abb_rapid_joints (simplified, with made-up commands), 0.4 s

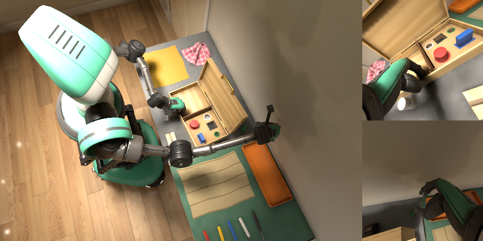R joints 66 21 -4 55 32 -81 34, 709 -312 224, 8 57 -82, 87 -44 -22, 38, tips 15 20 124, 24 73 125, 7 74 125, -10 40 66, -22 39 60. L joints 56 22 -85 117 14 -94 93, 382 -55 46, 2 -10 -100, -100 -6 -1, 0, tips 17 -43 123, 25 -58 127, 9 -58 126, -10 -40 61, -21 -39 55. Torso joints 257. Base. Camera 210 -546 1230, 13 35 -93, 94 -34 0
T_ROB_R: MoveAbsJ [66.0,21.3,-3.6,55.4,32.3,-81.4,33.8], v10, fine, tool0;
T_ROB_R: g_MoveTo 38.3;
T_ROB_R: Set_thumb [15.2,20.1,124.4];
T_ROB_R: Set_index [23.7,73.0,125.4];
T_ROB_R: Set_middle [6.6,73.8,124.9];
T_ROB_R: Set_ring [-9.6,40.1,66.2];
T_ROB_R: Set_little [-21.7,39.4,59.5];
T_ROB_L: MoveAbsJ [55.9,21.6,-85.1,117.5,13.5,-94.2,93.0], v10, fine, tool0;
T_ROB_L: g_MoveTo 0.2;
T_ROB_L: Set_thumb [16.7,-42.9,122.8];
T_ROB_L: Set_index [24.7,-58.3,126.6];
T_ROB_L: Set_middle [8.9,-58.0,126.2];
T_ROB_L: Set_ring [-9.7,-40.2,60.8];
T_ROB_L: Set_little [-20.9,-39.4,55.0];
Set_torso [257.0];
Set_base [0.0,0.0,0.0];

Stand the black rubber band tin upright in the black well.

T_ROB_R: MoveAbsJ [65.8,21.4,-3.6,55.8,32.3,-81.5,33.9], v10, fine, tool0;
T_ROB_R: Set_thumb [15.3,20.4,124.4];
T_ROB_R: Set_index [23.7,72.4,125.4];
T_ROB_R: Set_little [-21.4,39.5,59.0];
T_ROB_L: MoveAbsJ [55.3,21.1,-85.4,118.4,13.3,-95.7,93.7], v30, fine, tool0;
T_ROB_L: g_MoveTo 0.0;
T_ROB_L: Set_thumb [17.7,-61.5,114.2];
T_ROB_L: Set_index [20.5,-40.2,118.9];
T_ROB_L: Set_middle [5.6,-42.8,118.2];
T_ROB_L: Set_ring [-9.7,-41.1,57.5];
T_ROB_L: Set_little [-21.1,-40.4,52.0];
Set_base [-0.1,0.0,0.0];
